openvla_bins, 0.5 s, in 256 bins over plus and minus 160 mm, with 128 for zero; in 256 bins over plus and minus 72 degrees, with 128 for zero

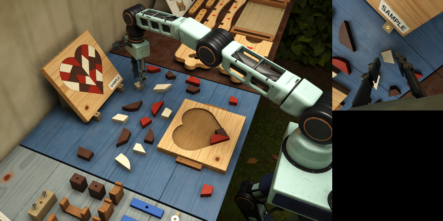R -113 -140 1368, -1 71 71, -55 -60 59, 44. Base. Camera 1735, 1 -70 -71

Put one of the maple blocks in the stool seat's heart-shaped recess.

129 139 140 128 127 127 81 128 128 128
